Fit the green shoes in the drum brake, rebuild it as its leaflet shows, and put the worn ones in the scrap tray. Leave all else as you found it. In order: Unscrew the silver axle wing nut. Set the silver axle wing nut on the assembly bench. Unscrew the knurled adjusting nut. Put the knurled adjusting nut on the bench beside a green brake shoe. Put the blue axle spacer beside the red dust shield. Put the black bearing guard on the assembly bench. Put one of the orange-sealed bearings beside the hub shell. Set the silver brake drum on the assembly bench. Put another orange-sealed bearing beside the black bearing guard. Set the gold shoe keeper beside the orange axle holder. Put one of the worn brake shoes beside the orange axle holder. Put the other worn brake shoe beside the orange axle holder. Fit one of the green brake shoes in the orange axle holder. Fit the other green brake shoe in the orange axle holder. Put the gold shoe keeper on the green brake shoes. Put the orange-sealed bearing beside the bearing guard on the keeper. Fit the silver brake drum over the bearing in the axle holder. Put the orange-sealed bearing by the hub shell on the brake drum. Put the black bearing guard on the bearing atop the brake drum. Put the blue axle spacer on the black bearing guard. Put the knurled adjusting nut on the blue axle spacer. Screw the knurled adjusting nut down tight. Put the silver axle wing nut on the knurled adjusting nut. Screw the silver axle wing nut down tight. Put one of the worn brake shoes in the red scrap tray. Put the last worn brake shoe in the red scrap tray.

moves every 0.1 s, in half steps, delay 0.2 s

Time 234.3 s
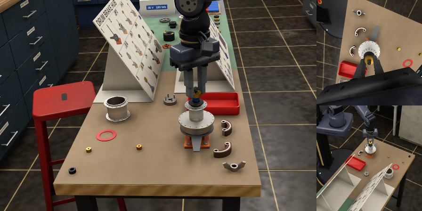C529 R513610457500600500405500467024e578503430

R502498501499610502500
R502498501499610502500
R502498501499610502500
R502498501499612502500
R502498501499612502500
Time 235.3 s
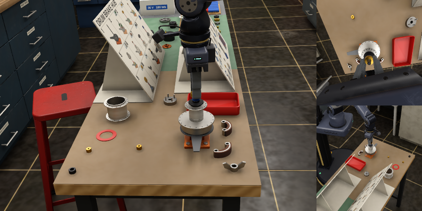C529 R513610457500600500519500598024e578503429

R502498501499610502500
R502498501499610502500
R502498501499610502500
R502498501499610504500
R502498501499610504500
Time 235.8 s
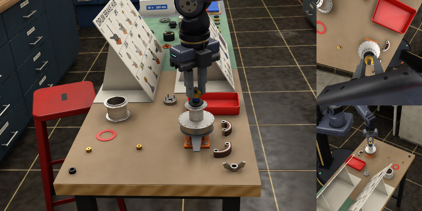C529 R513610457501600501595499531024e578503429

R502498501499610502500
R502498501499610502500
R502498501499610502500
R502498501499610502500
R502498501499610502500
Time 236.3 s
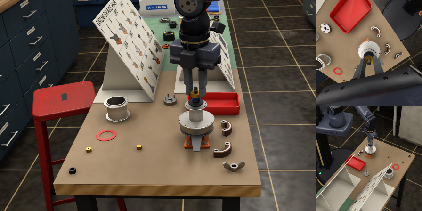C529 R513610457500600500573500432024e578503429

R502496501499610502500
R502496501499610502500
R502496501499582502500
R502496501499536502500
hold
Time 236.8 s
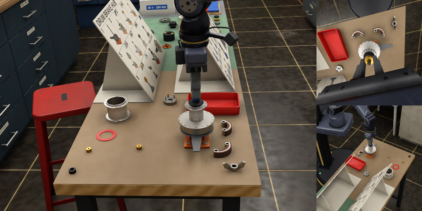C529 R513610457500600500491500400024e578503430

hold
R502496501500500500515
hold
hold
hold
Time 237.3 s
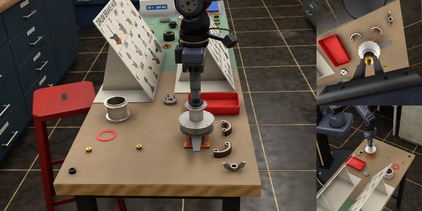C529 R513609457500600500482500402033e578503429

R503500499500490500500
R503500499500448500500
R500500500500408500500
R500500500500392500500
R502500501502388501500
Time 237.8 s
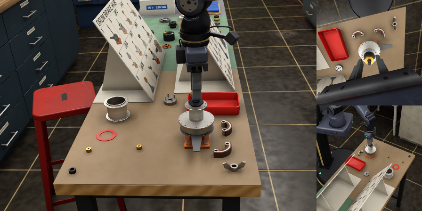C529 R513609457500600500510500400039e579503429

R502500501502388501500
R501500498501386498500
R501500498501390498500
R502498501500388500500
R502498501502388501500
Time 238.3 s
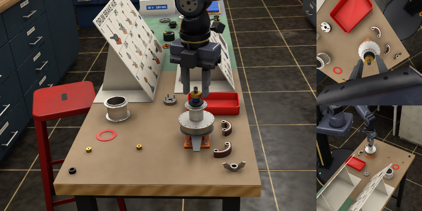C529 R513610457500600500595500470039e578503430

R502500501502388501500
R501500498501388498500
R500500500501390498500
R500500500502388501500
R502498501502388501500
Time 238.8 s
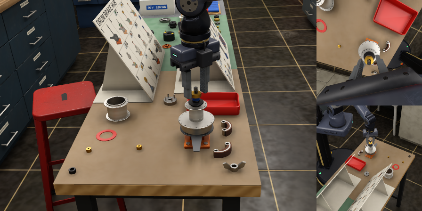C529 R513610457500600500572500570039e578503430

R502498501501390498500
R502500501501388498500
R502500501502390501500
R501498498502388501500
R501498498501388498500
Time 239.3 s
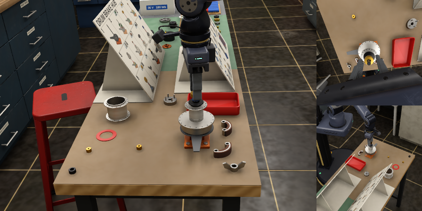C529 R513610457499600500473500596039e578503430

R500500500501388498500
R502500501502388501500
R502500501502400501461
R502498501500442500500
R500500500500480500500
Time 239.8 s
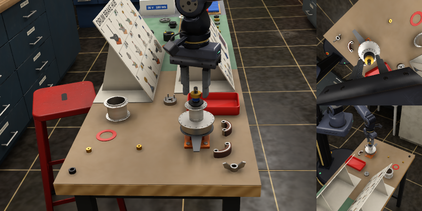C529 R513610457500600500406500534039e578503430

hold
hold
hold
R502500501500512500500
R502500501500556500500
R502500501500598500500
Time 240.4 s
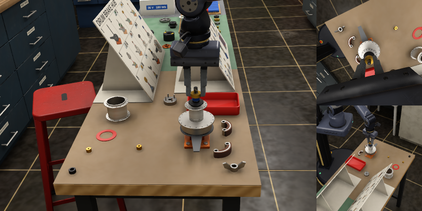C529 R513610457500600500402500518024e578503430

R500500500500614500500
R500500500497616501500
R500500500499616502500
R500500500499618502500
R500500500497618501500
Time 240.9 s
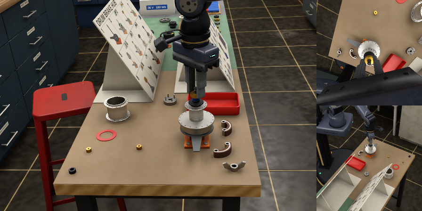C529 R513610457500600500457500590024e578503430

R500500500499618502500
R500500500499616502500
R500500500497618501500
R500500500499616502500
R501500503499618504500
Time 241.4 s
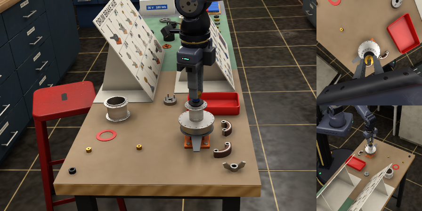C529 R513610457501600500563499578024e578503430

R501500503499618504500
R501500503499612502500
R501500503499582502500
R502500501499556502500
R502500501499546502500
